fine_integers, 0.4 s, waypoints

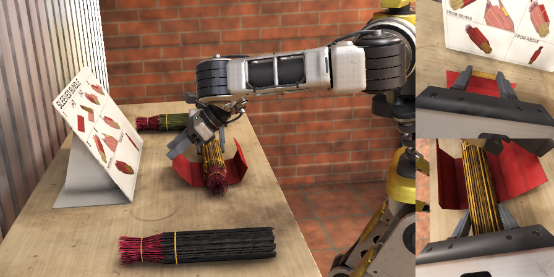R 520 -51 32, -30 55 -78, 87 48 0, 57. L 563 93 79, 70 38 -61, 48 -87 0, 55. Base. Camera -47 1108 544, 42 -84 -35, -90 -43 -5
51999,-5118,3150,-12806,-21735,-4510,5705,56305,9305,7874,-25495,-6597,-12621,5463,0,0,0

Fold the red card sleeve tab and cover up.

51919,-5135,2618,-12815,-21743,-4476,2995,58957,10636,2046,-25807,-6640,-12050,3061,6,7,2
